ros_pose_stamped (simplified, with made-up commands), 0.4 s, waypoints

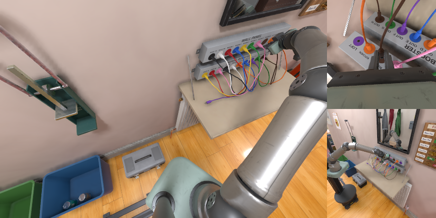R 870 99 1080, 74 30 -60, -67 38 -64, 12. Camera -12 190 1476, 42 31 -85, 59 -81 0
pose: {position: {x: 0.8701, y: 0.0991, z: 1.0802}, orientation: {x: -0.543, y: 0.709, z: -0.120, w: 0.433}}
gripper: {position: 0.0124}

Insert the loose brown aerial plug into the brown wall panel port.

pose: {position: {x: 0.8776, y: 0.1114, z: 1.0796}, orientation: {x: -0.543, y: 0.709, z: -0.120, w: 0.434}}
gripper: {position: 0.0004}
